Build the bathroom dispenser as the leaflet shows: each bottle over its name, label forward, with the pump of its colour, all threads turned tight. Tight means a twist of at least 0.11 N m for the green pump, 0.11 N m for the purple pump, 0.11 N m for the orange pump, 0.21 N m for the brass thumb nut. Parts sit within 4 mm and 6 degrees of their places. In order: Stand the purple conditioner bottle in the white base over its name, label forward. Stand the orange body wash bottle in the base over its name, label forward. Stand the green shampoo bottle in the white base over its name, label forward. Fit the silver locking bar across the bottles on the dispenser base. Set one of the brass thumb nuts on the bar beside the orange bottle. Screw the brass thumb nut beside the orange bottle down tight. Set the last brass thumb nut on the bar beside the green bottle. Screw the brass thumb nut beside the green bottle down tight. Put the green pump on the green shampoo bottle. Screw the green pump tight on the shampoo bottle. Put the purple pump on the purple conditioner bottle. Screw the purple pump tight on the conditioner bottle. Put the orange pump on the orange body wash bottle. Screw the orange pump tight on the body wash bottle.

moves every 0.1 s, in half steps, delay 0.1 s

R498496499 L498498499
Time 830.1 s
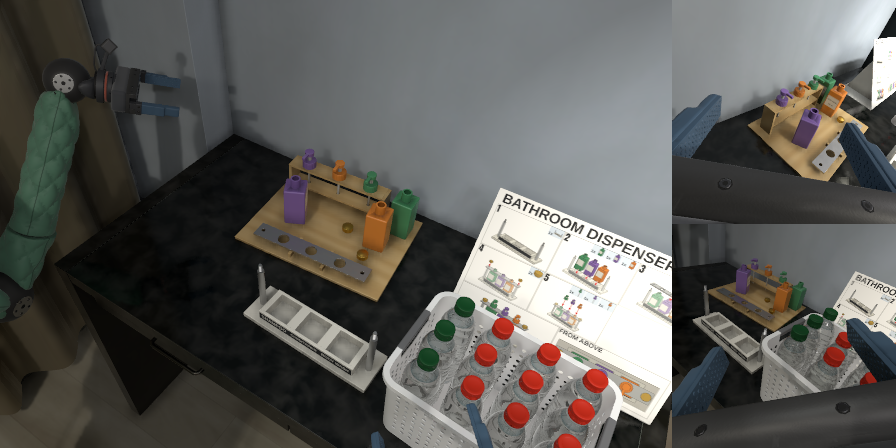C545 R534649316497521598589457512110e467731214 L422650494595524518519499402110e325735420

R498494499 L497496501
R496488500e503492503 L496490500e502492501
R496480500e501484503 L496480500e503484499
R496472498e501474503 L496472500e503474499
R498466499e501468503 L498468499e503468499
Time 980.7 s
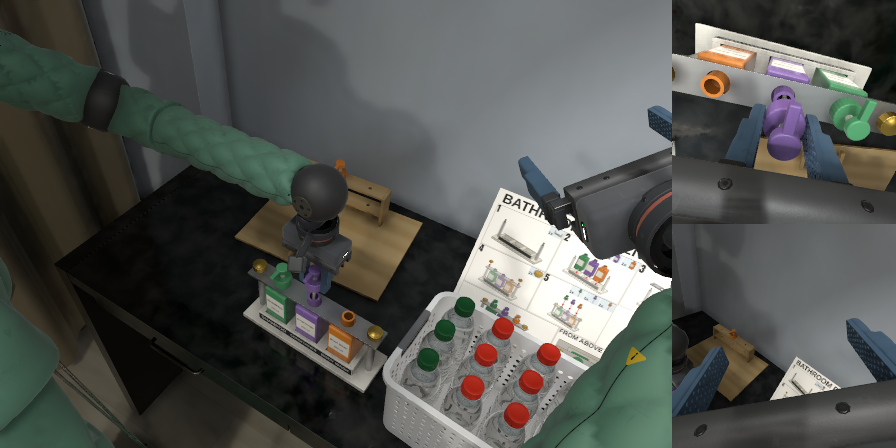C545 R563568349497521598589457512110e496650246 L499683393499600500417499555034e393633461

L496520498
L496506500
hold
hold
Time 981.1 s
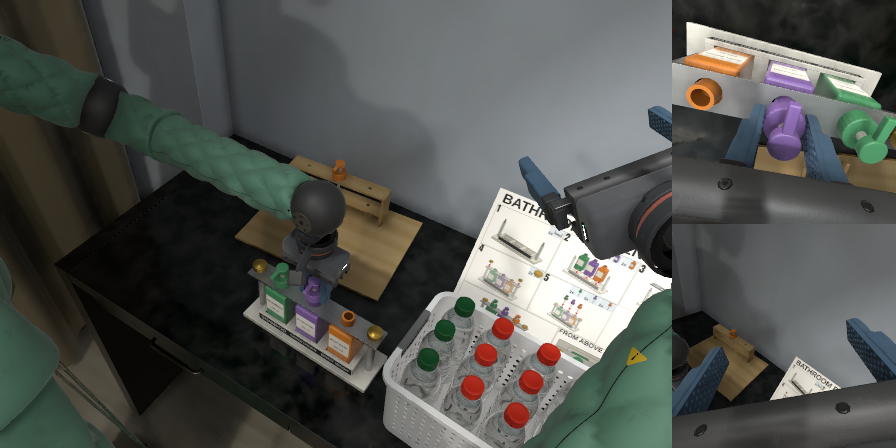C545 R563568349497521598589457512110e496650246 L499689393500600500416500555034e392635459

hold
L498502499
L498506499
L496508498
L498508499
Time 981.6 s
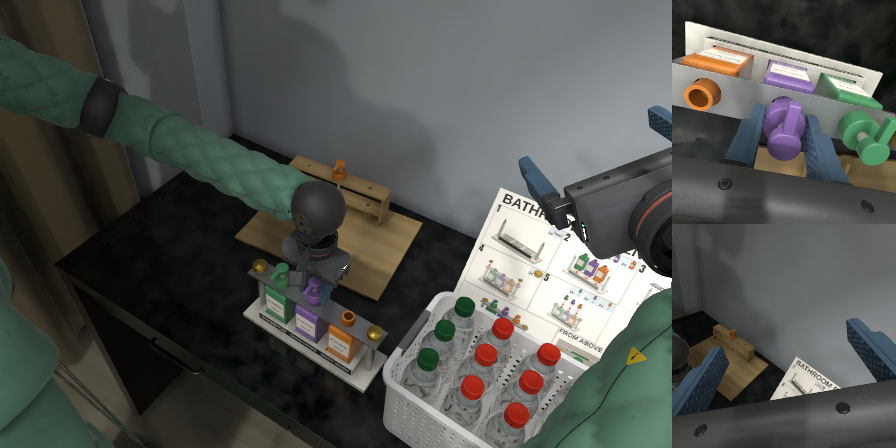C545 R563568349497521598589457512110e496650246 L499690393500600500416500555034e392635459

L497508501
L497504501
L497496501
hold
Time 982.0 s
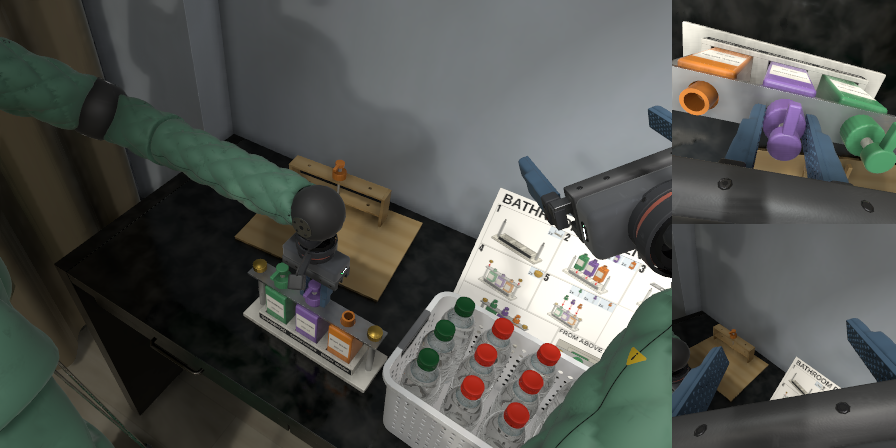C545 R563568349497521598589457512110e496650246 L499692393500600500416500555034e391636459

hold
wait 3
L496498498500532500500
L496498498500568500500
L497498501499596502500
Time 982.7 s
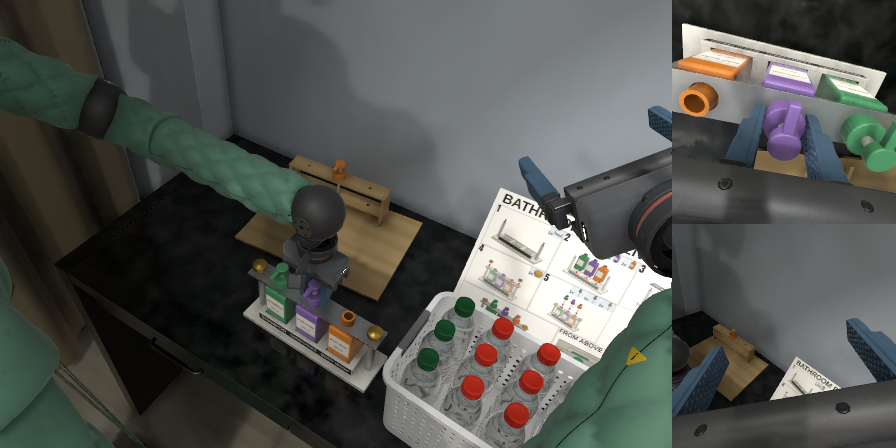C545 R563568349497521598589457512110e496650246 L499692393500600500421500561034e392635459

L497498501499608502500e540438533
L497498501500618500500
L497498501502618501500
L497498501502620501500e544436524
